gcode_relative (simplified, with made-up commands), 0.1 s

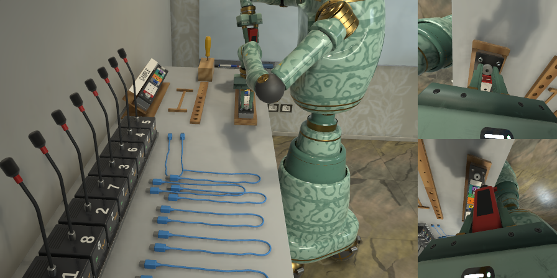R 312 -267 1030, -17 30 -94, -87 -50 0, 42. L 331 105 869, 0 0 -100, 100 0 0, 20. Base. Camera 382 1554 1474, 6 -88 -47, -100 -7 1

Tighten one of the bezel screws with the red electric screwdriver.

T1 G91 G1 X0.0 Y0.0 Z0.0 A0.0 B0.0 C0.0 S31.8
T2 G91 G1 X0.9 Y-0.3 Z-2.6 A0.0 B0.0 C0.0 S0.0
